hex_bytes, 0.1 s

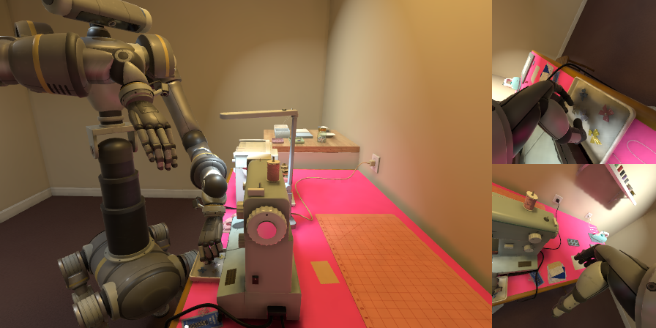R -173 144 524, 0 100 0, 66 0 -75, 81, tips 13 -10 103, 18 89 104, 3 90 105, -11 90 102, -24 88 86. L -93 469 644, 25 97 -2, 32 -6 95, 15, tips 14 -20 90, 14 -59 92, 5 -36 62, -8 -34 55, -18 -34 49. Camera 1246, 0 29 96, 100 1 0

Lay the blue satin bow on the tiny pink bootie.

8008008008008008000008008008008008008008008008008008008008008008008317BB7E48228A47CCCF18008008008008008008008008008008008007FB80E809
